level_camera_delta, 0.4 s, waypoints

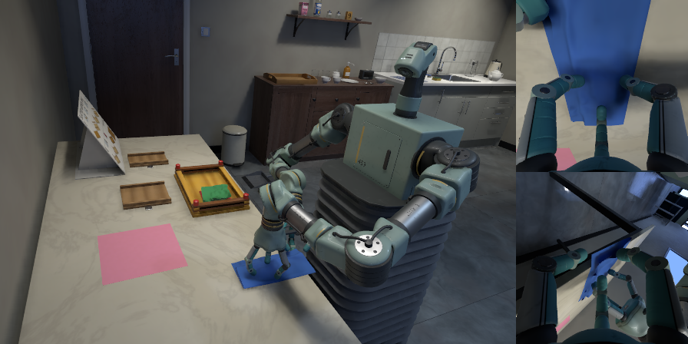R 181 680 893, 5 60 -80, 4 -80 -60, 50, tips 0 -33 147, 28 16 147, -28 17 147. L 86 678 788, 0 100 0, 80 0 -59, 59, tips 0 38 146, 32 -19 147, -33 -20 147. Base. Camera 693, 4 43 90, 100 -9 0

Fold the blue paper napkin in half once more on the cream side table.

R509500474500500500489t500505500i494497500m505497500 L500502499500499500503t500500500i503498500m500500500 B500500500
